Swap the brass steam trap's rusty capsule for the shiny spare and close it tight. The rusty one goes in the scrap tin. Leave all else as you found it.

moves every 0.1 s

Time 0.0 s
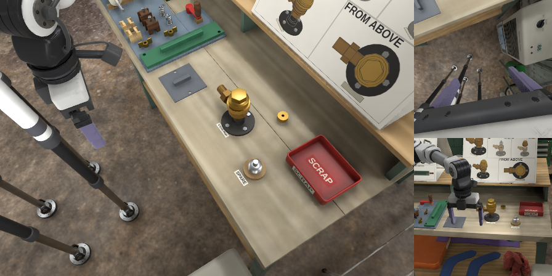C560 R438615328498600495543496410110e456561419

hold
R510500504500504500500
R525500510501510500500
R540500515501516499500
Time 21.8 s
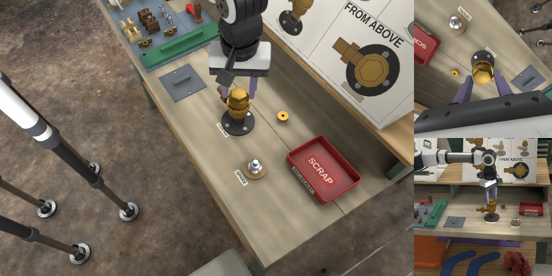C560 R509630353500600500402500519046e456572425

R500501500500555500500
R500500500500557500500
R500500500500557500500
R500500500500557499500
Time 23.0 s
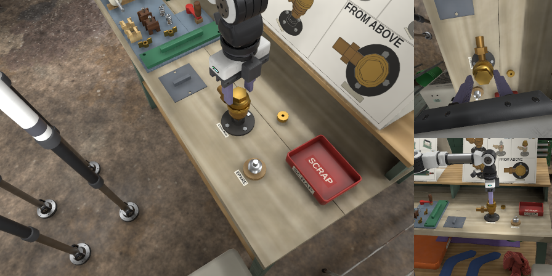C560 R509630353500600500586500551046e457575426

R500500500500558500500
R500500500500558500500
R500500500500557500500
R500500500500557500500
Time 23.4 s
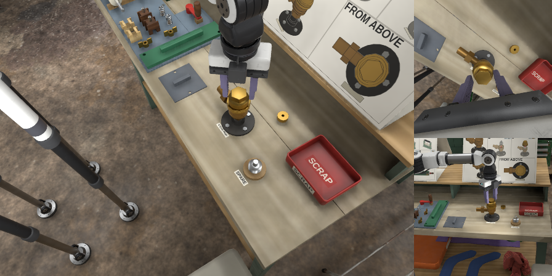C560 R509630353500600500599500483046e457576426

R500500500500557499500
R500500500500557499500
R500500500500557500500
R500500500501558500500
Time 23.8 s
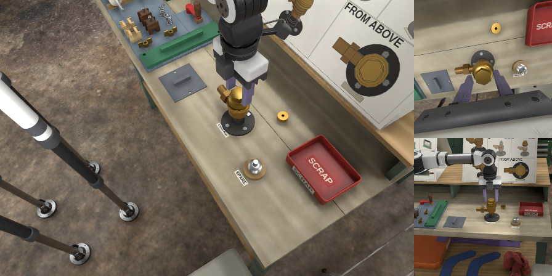C560 R509630353500600500556500417046e457576426

R500500500501558500500
R499500500500557500500
R500500500500557500500e501505499
R500500500500554500500
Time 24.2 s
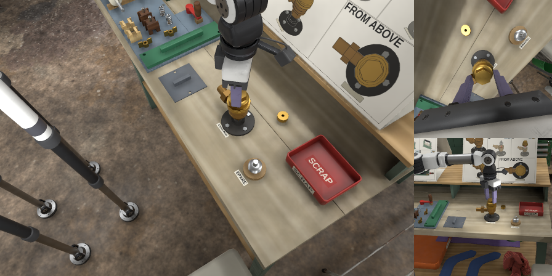C560 R509630353500600500470500405046e457577426

R500500500500535500500
R500501500500514500500
hold
hold
R500500500500500500472
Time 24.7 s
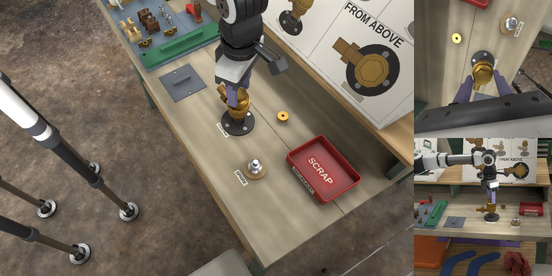C560 R509631353500600500450500413046e457577426

hold
hold
hold
hold
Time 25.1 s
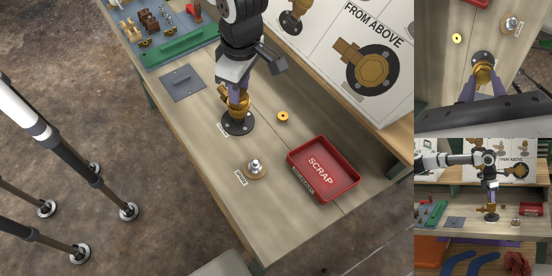C560 R509631353500600500450500414032e457577426

hold
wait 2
R500500500500479500500
R500500500500458500500
R500500500500447500500
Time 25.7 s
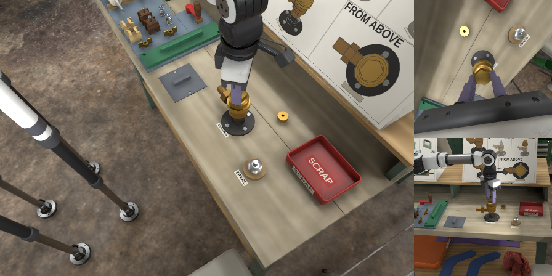C560 R509631353500600500475500403032e457577426

R500500500500447500500
R500500500500447500500
R500500500500447500500
R500500500500447500500
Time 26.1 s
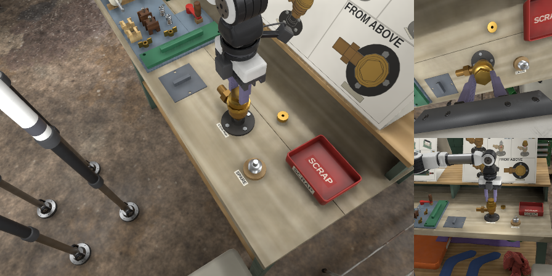C560 R509630353500600500547500412032e457576426

R500500500500447500500
R500500500500447500500
R500500500500447500500
R499500500499447500500e500502501
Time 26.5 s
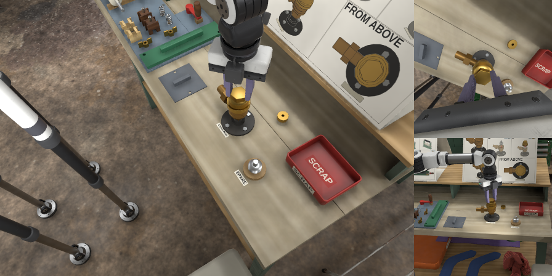C560 R509630353500600500597500476032e457575425

R499500500499447500500
R499500500499447500500
R499500500499446500500
R499500500500446500500
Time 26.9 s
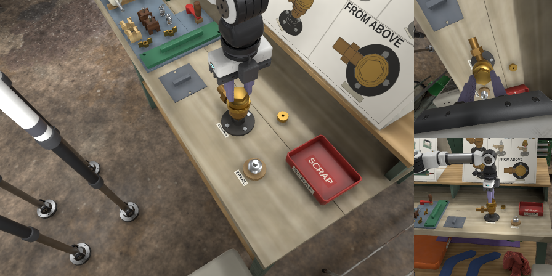C560 R509630353500600500591500541032e457575425

R499500500500447500500
R499500500500447500500
R499499500500450500500
R499497500500468500500
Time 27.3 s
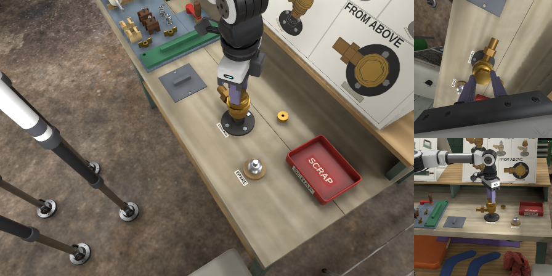C560 R509630353500600500534500594032e457574425

R499495500500487500500
R499495500
hold
hold
hold
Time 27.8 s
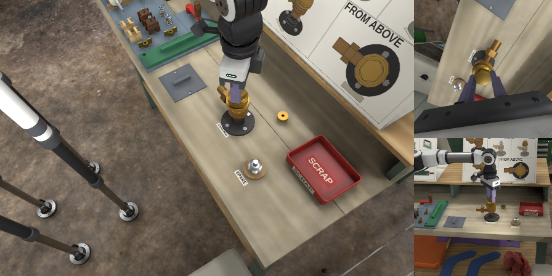C560 R509629353500600500530500595032e456573425

R500488500500516500500
R497479501500533500500e499495502
R487478503500546500500
R476485505500551500500
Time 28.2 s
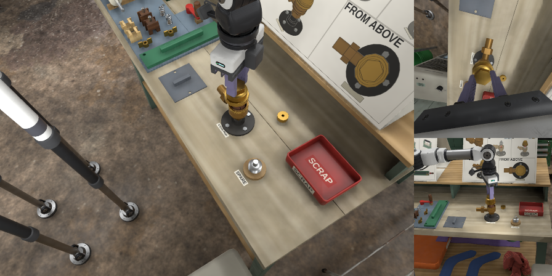C560 R508624353500600500556500583032e456572427

R467492508500554500500
R462496509500555500500
R460500509500556501500
R462503509500556501500
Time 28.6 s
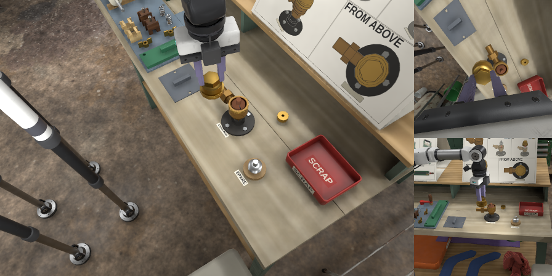C560 R494621356501600500598499521032e453571437

R468509507500555501500
R475515506500555500500e494516515
R484523504500555500500
R491529502500555500500
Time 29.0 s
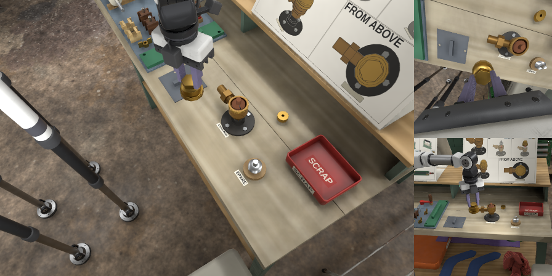C560 R482626360501600500584499446032e450577444

R496534501501555500500
R498535500501554500500
R499533500500550500500
R500528500500542500500
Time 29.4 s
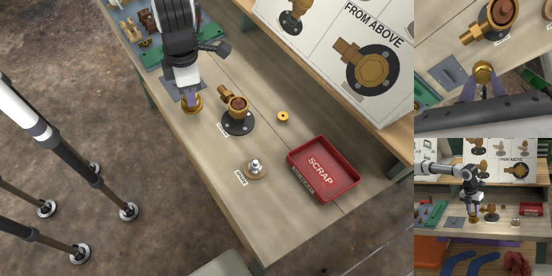C560 R481642360500600500515500401032e450584444

R500522500500527500500
R500515500500513500500
R500507500500505500500
R500503500500502500516
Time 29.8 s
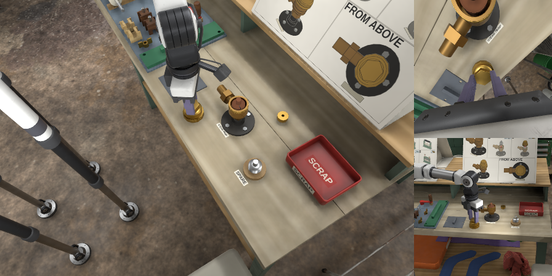C560 R481649360500600500490500401032e450587444

hold
hold
hold
hold
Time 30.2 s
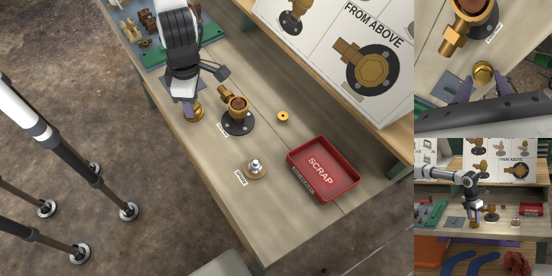C560 R481649360500600500489500401048e450587444

hold
R501485500500500499500
R503472499500500497500e500489501
R509469498499502491500
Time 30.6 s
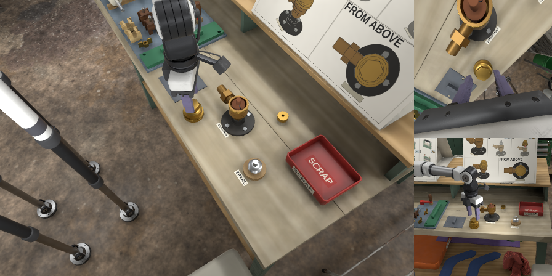C560 R481643360502600500489500401048e450585444

R514477497498504486500
R518484497498505483500
R519488496498505482484
R519490496497505481500
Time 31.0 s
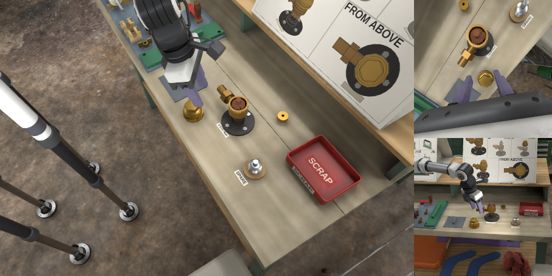C560 R488636358523597496483500402048e449580447

R518490496497505481500
R518489496496505481500
R518489496496506482500
R519490496496506482500
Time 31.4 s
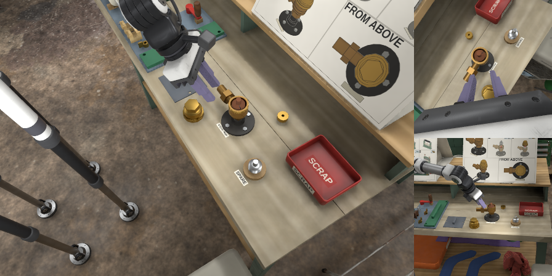C560 R496631356549586487474500403032e447579450

R519490496495505482500
R518490496495505482500
R517490496495505483500
R514492497496504486500e494512508
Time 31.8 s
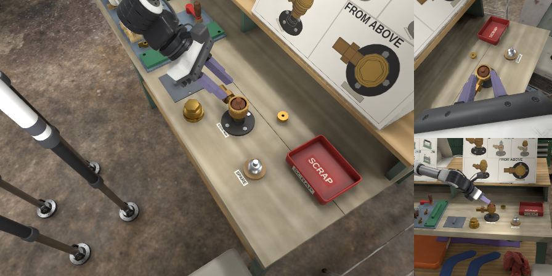C560 R504627354567571477467500405032e444581455

R510494498496503490500
R505496499
R502498500499501498500
hold
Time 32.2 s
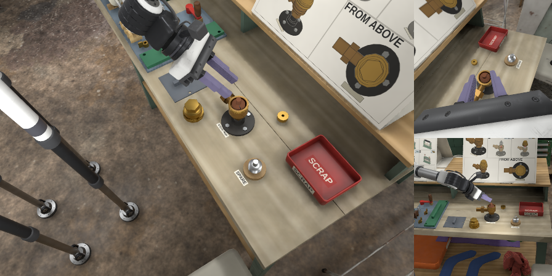C560 R506626354571565474465500406032e443584456

hold
hold
R505508498
R510516497
R512520496
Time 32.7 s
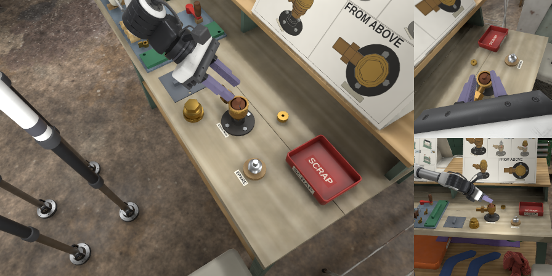C560 R507628354571565473465500406032e443586455

R510518497
R507514498
R505511499
R503506499
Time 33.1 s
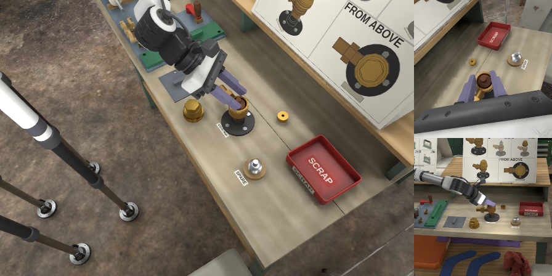C560 R511635352571565474465500406032e444589454

hold
hold
R500500500500500500468
hold
hold
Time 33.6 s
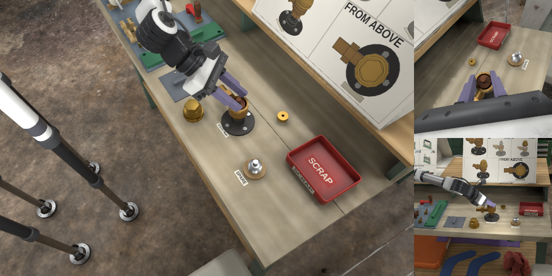C560 R511636352571565474465500406030e444590453

hold
hold
hold
hold
hold
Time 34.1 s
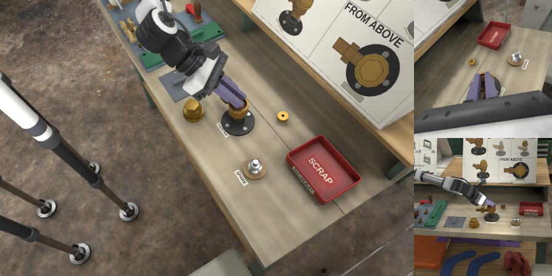C560 R511636352571565474465500406010e444590453

R500484500
R501469499
R510464491
R520471481500501500500e514485479
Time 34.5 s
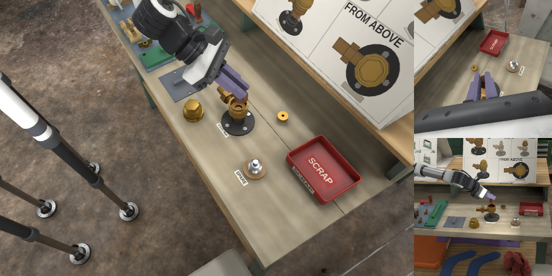C560 R512626351571565473465500406010e445583452

R532483470500502500500e519492469
R539493463500502499500e522497460
R543497460500502499500e522502454
R543500460500502499500
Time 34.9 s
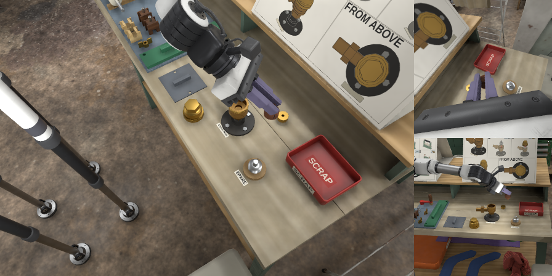C560 R529622335570565472463500407010e453581437

R543505462500503500500
R543513465500503500500
R542524472500503499500
R539532478
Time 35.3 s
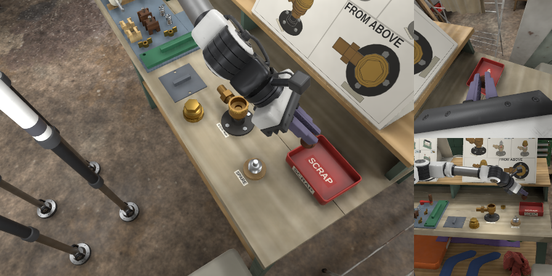C560 R546628321569566469459500409010e458584418

R531532486500502499500
R522524491
R511513496
R504505498
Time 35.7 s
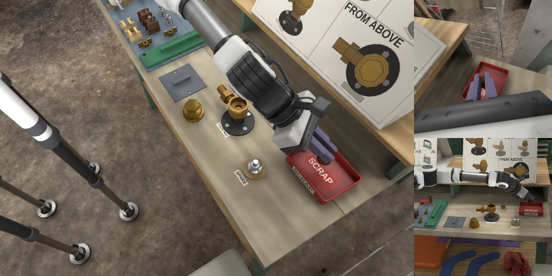C560 R553636317569565468457500409010e459589407

hold
R500501501
hold
hold
